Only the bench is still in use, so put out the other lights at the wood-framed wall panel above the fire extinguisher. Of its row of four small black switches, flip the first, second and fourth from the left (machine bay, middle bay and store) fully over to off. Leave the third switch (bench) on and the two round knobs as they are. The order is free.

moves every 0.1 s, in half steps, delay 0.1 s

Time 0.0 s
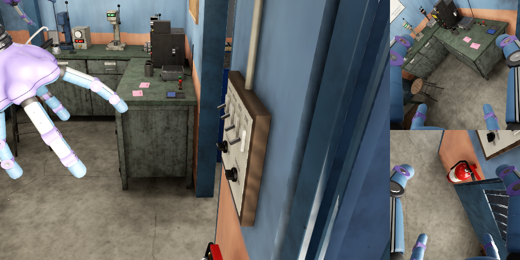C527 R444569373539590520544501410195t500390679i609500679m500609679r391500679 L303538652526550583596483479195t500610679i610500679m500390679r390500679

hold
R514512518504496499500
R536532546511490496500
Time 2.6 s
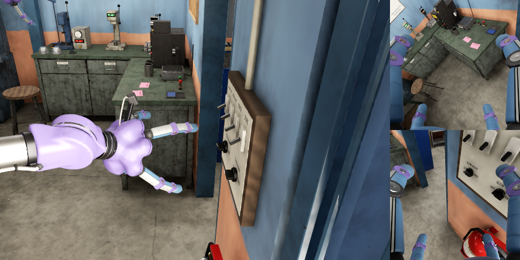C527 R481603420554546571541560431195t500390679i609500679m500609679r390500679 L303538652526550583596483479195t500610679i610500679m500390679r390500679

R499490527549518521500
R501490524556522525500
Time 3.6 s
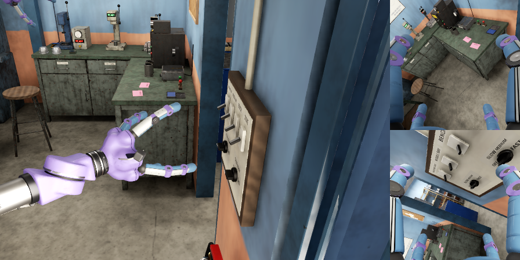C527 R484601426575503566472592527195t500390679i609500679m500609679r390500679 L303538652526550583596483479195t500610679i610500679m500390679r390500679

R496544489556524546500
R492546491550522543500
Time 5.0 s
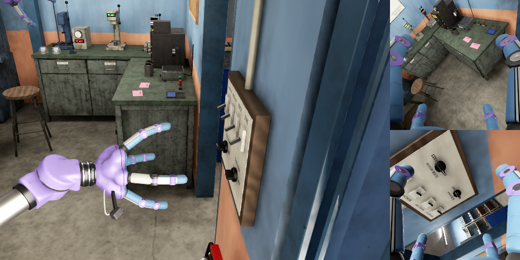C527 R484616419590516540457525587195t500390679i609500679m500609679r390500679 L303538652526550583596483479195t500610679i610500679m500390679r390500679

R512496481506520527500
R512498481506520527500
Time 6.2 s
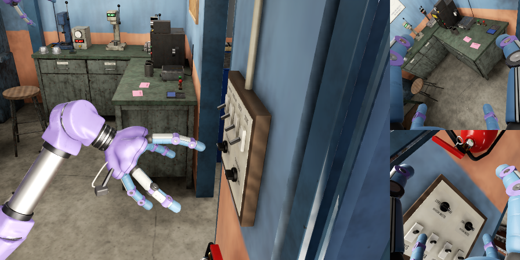C527 R490616407579560509489500599195t500390679i609500679m500609679r390500679 L303538652526550583596483480195t500610679i610500679m500390679r390500679

R500500498
hold
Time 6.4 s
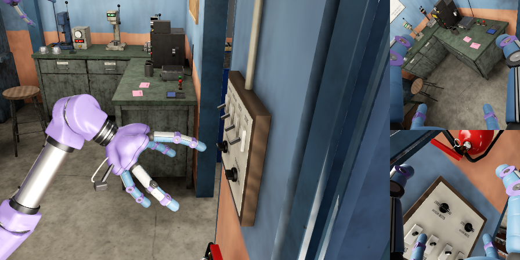C527 R489615408577564507491499600195t500390679i609500679m500609679r390500679 L303538652526550583596483479195t500610679i610500679m500390679r390500679

hold
R537512501
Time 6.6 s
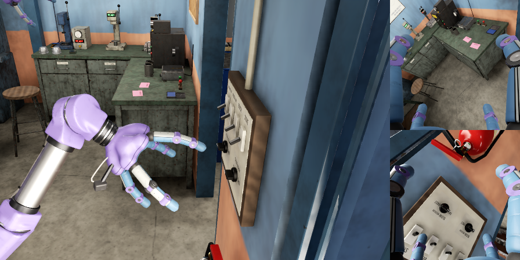C527 R489615408577564507492500600195t500390679i609500679m500609679r390500679 L303538652526550583596483479195t500610679i610500679m500390679r390500679

R574522501
R585522505
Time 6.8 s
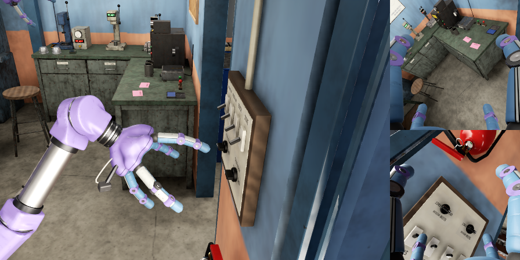C527 R494617408577564507492500600195t500390679i610500679m500609679r390500679 L303537652526550583596483479195t500610679i610500679m500390679r390500679

R572512504
R552502504
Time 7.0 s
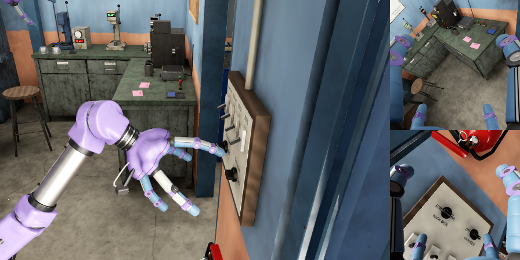C527 R501619408576564507491500600195t500390679i609500679m500609679r390500679 L303538652526550583596483479195t500610679i610500679m500390679r390500679

R533494503
R513476502
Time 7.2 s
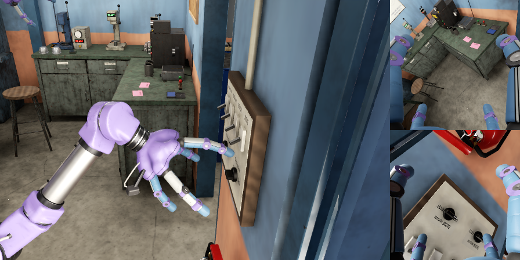C527 R507619409576564507491500600195t500390679i609500679m500609679r390500679 L303538652526550583596483479195t500610679i610500679m500390679r390500679

R498460498
R489452498
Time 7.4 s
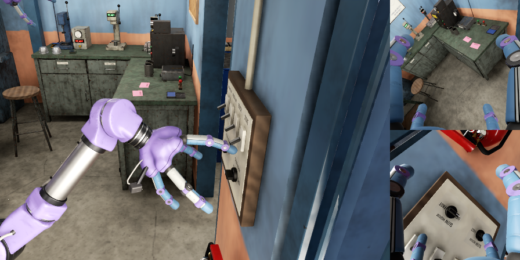C527 R508616409577564507492500600195t500390679i609500679m500609679r392500680 L303538652526550583596483479195t500610679i610500679m500390679r390500679

R489448498
R492458500r494500498
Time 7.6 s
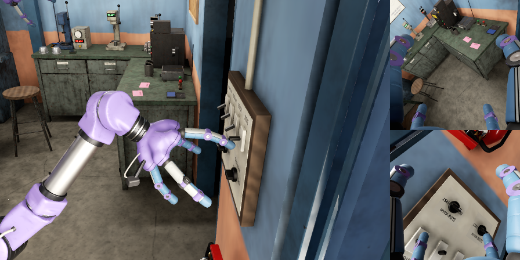C527 R507611409577564507492500600195t500390679i609500679m500609679r394500680 L303538652526550583596483479195t500610679i610500679m500390679r390500679

R490474502r495500498
R469494510r492500497
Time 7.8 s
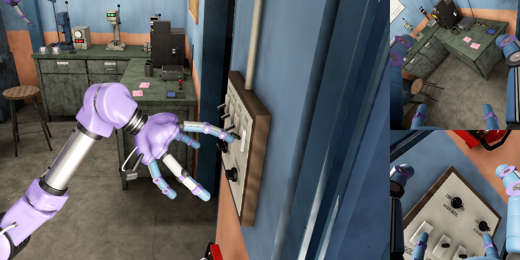C527 R506608409577564506492500600195t500390679i609500679m500609679r395500681 L303538652526550583596483479195t500610679i610500679m500390679r390500679

R448508523r490500496
R455526552500496500500
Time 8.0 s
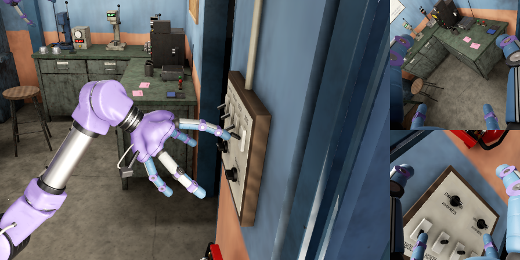C527 R502607410577564507492500600195t500390679i609500679m500609679r390500679 L303538652526550583596483479195t500610679i610500679m500390679r390500679

R477538580500494500500r501500500
R497544596498494500500r503500501
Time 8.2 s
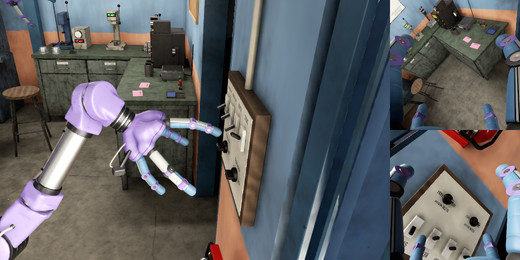C527 R498610416577563508490499600195t500390679i609500679m500609679r387500677 L303537652526550583596483479195t500610679i610500679m500390679r390500679

R506540599500494500500
R526536599500492500500
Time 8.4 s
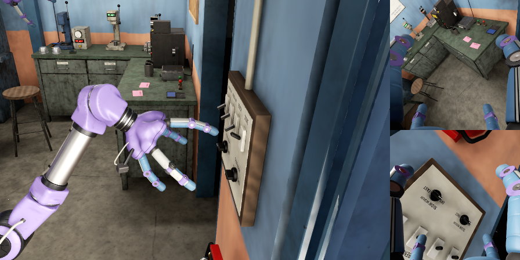C527 R498613424577563509489500599195t500390679i609500679m500609679r389500678 L303538652526550583596483479195t500610679i610500679m500390679r390500679

R541530594500494500500
R540516565500496500500
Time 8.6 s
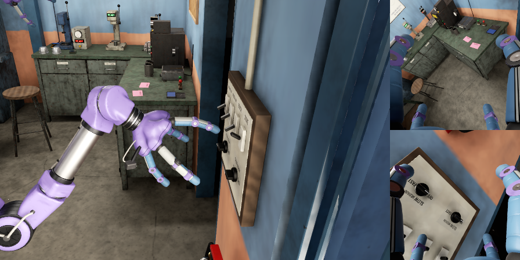C527 R501618437576564511485500599195t500390679i610500679m500609679r390500678 L303538652526550583596483480195t500610679i610500679m500390679r390500679

R529496531
R513476505
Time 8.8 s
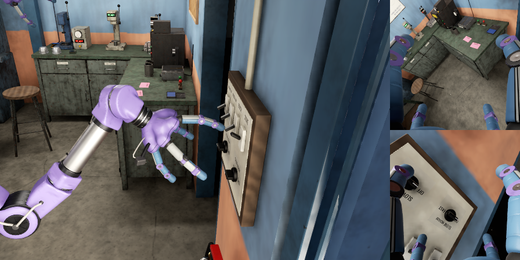C527 R505619443576564512484500599195t500390679i610500679m500609679r390500678 L303538652526550583596483480195t500610679i610500679m500390679r390500679

R500462500
R490452500
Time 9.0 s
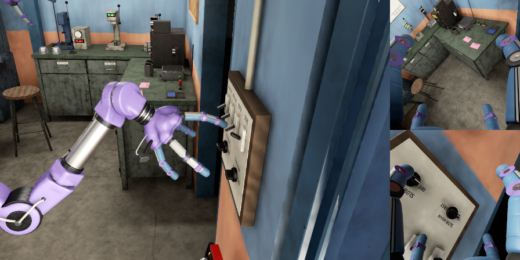C527 R506616443576564512484500599195t500390679i610500679m500609679r392500679 L303538652526550583596483479195t500610679i610500679m500390679r390500679

R489448498
R494460499r493500498
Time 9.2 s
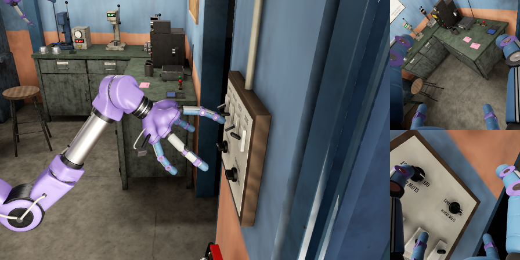C527 R505613443576564512484500599195t500390679i610500679m500609679r395500680 L303538652526550583596483479195t500610679i610500679m500390679r390500679

R492474500
R469492508r493500498
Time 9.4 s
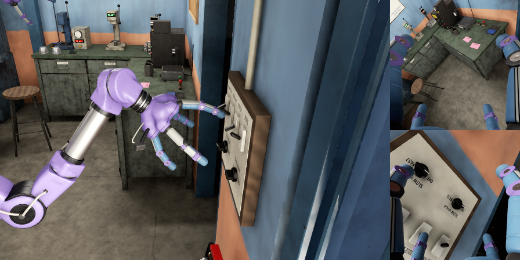C527 R504608443576564512484500599195t500390679i610500679m500609679r396500681 L303538652526550583596483479195t500610679i610500679m500390679r390500679

R447510519500498498500r490500497
R460538543500496498500r492500497
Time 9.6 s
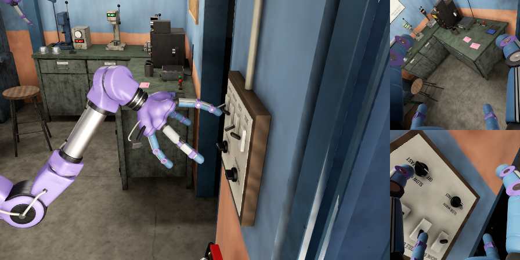C527 R500607444576563513484500599195t500390679i610500679m500609679r391500680 L303538652526550583596483479195t500610679i610500679m500390679r390500679

R492558563500496500500r500500499
R526560570500496500500r503500500
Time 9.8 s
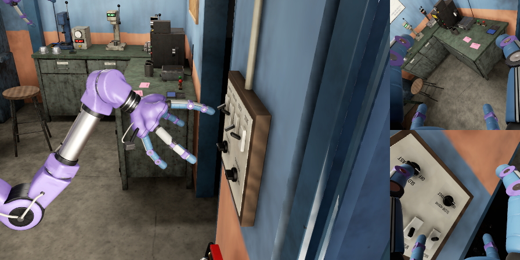C527 R497610447577563513483500599195t500390679i610500679m500609679r387500678 L303537652526550583596483479195t500610679i610500679m500390679r390500679

R545546562500496500500r503500501
R543522540
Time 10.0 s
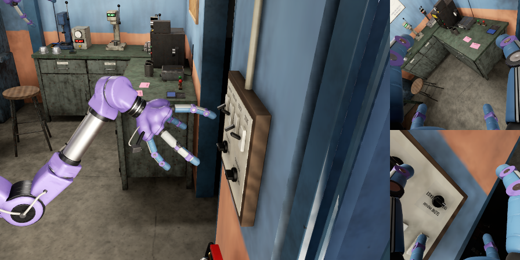C527 R500618457576563515481500598195t500390679i610500679m500609679r390500678 L303538652526550583596483479195t500610679i610500679m500390679r390500679

R528500519
R509476504
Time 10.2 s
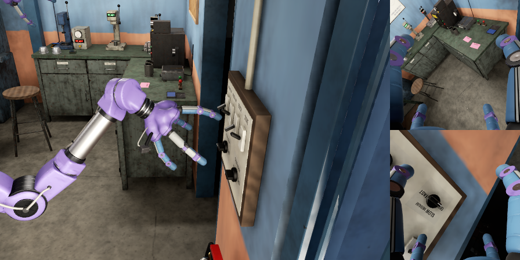C527 R504619460576563515480500598195t500390679i610500679m500609679r390500679 L303538652526550583596483479195t500610679i610500679m500390679r390500679

R498462498
R492452500
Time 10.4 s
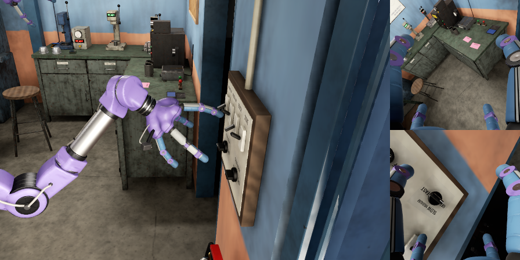C527 R505616461576563515480500598195t500390679i610500679m500609679r392500680 L303538652526550583596483479195t500610679i610500679m500390679r390500679

R490448500
R494458499r493500497
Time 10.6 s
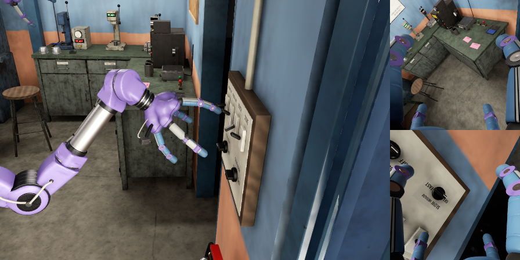C527 R504613461576563515480500598195t500390679i610500679m500609679r396500681 L303538652526550583596483479195t500610679i610500679m500390679r390500679

R496474499r495500498
R498484500r492500497
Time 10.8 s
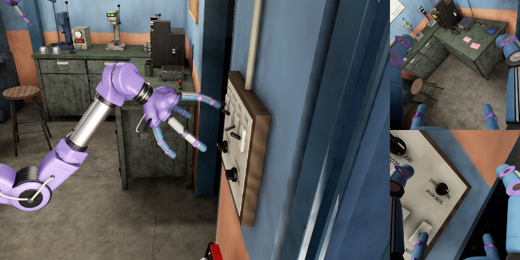C527 R503608461576563515480500598195t500390679i610500679m500609679r396500681 L303538652526550583596483479195t500610679i610500679m500390679r390500679

Rr489500496
Rr486500495
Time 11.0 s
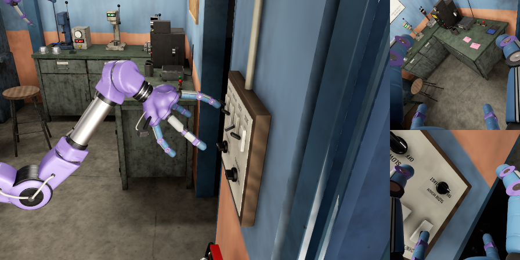C527 R503607461576564515480500598195t500390679i610500679m500609679r399500682 L303538652526550583596483479195t500610679i610500679m500390679r390500679

Rr484500494
Rr482500493
R481500498r480500492
R446504497r479500491
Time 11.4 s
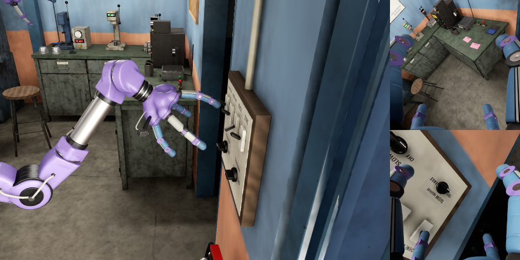C527 R503607461576564515480500598195t500390679i610500679m500609679r399500682 L303538652526550583596483479195t500610679i610500679m500390679r390500679

R427518494r481500492
R436544497r493500497
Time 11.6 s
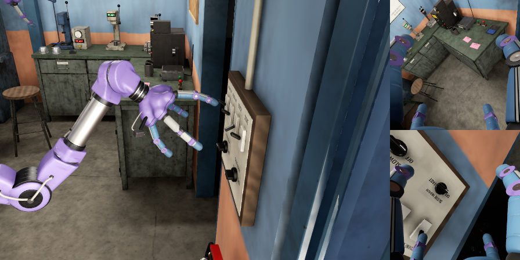C527 R498607460576563515480500598195t500390679i610500679m500609679r386500677 L303538652526550583596483479195t500610679i610500679m500390679r390500679

R451562498r507500503
R454564497r511500505
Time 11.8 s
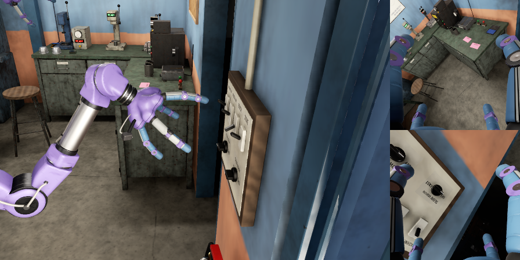C527 R491610460576563516480500598195t500390679i610500679m500609679r378500674 L303538652526550583596483479195t500610679i610500679m500390679r390500679

R453562497r510500504
R453562497
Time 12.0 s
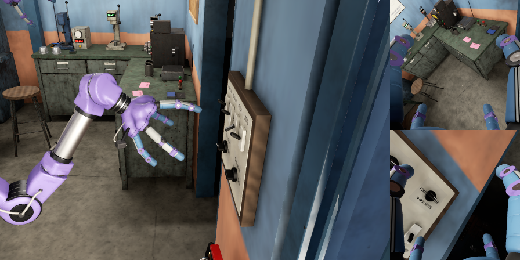C527 R488615459576563515480500598195t500390679i610500679m500609679r383500676 L303538652526550583596483479195t500610679i610500679m500390679r390500679

R465548497
R482524500
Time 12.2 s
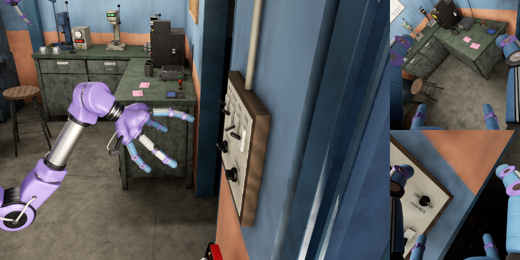C527 R481623459576563516480500598195t500390679i610500679m500609679r389500678 L303538652526550583596483479195t500610679i610500679m500390679r390500679

R496506501
hold
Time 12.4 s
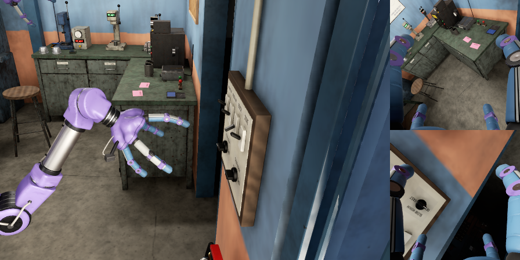C527 R479626459576563515480500598195t500390679i610500679m500609679r390500678 L303537652526550583596483479195t500610679i610500679m500390679r390500679

hold
hold
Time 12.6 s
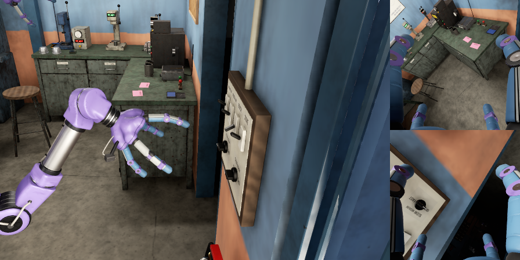C527 R479626459576563515480500598195t500390679i610500679m500609679r390500678 L303538652526550583596483479195t500610679i610500679m500390679r390500679

hold
hold
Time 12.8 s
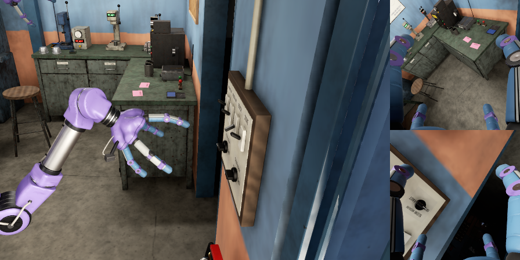C527 R479626459576563515480500598195t500390679i610500679m500609679r390500678 L303538652526550583596483479195t500610679i610500679m500390679r390500679

hold
hold
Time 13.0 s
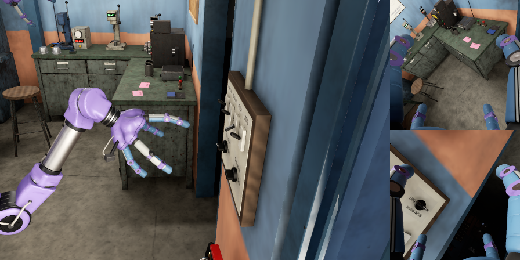C527 R479626459576563515480500598195t500390679i610500679m500609679r390500678 L303538652526550583596483479195t500610679i610500679m500390679r390500679

hold
hold
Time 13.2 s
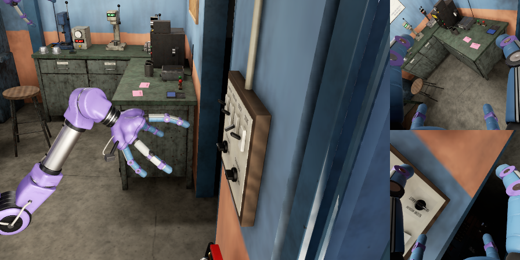C527 R479626459576563515480500598195t500390679i610500679m500609679r390500678 L303538652526550583596483479195t500610679i610500679m500390679r390500679

hold
hold
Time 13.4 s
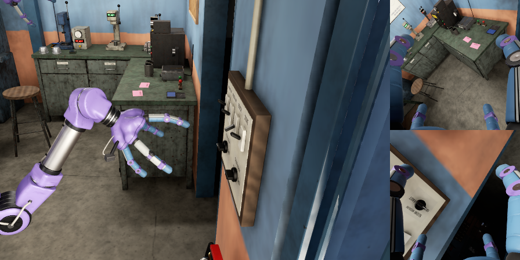C527 R479626459576563515480500598195t500390679i610500679m500609679r390500678 L303538652526550583596483479195t500610679i610500679m500390679r390500679

done
